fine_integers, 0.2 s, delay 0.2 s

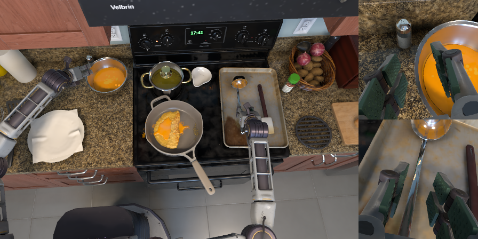R 633 -694 85, 72 -6 -69, -7 -100 2, 38. L 869 74 133, 67 -22 -71, 1 -95 30, 46. Camera 148 -328 1179, 38 -4 -92, -7 -100 2
63322,-69402,8501,28451,-905,12245,3766,86879,7404,13328,26655,1649,10311,4569

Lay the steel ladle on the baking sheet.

59465,-68058,17353,28551,-937,12086,3765,82147,9590,20206,26660,1688,10296,4567
